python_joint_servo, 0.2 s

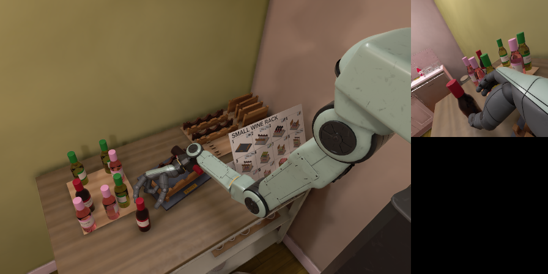R joints -15 12 69 68 -80 -25, 442 344 109, -65 57 -50, 66 75 0, 59, tips 19 17 148, 30 95 150, 8 96 150, -13 48 79. Torso joints 833. Base. Camera -141 429 1012, 63 -34 -70, -42 -91 6
arm.servo_j([-0.254, 0.210, 1.201, 1.181, -1.396, -0.437])
arm.gripper.move(0.059)
arm.move_thumb(0.019, 0.017, 0.148)
arm.move_index(0.030, 0.095, 0.150)
arm.move_middle(0.008, 0.096, 0.150)
arm.move_ring(-0.013, 0.048, 0.079)
torso.move(0.833)
base.move(0.000, 0.000, 0.000)

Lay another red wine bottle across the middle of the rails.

arm.servo_j([-0.291, 0.187, 1.195, 1.190, -1.351, -0.450])
